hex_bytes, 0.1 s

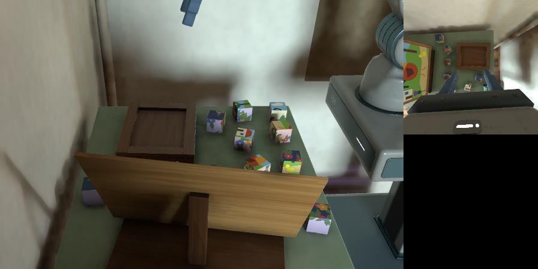R -20 298 832, -30 95 -3, -9 0 100, 62. Camera 612, 2 58 81, 100 -3 0

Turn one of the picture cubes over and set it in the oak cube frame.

8C76F98E28028697FC6F7
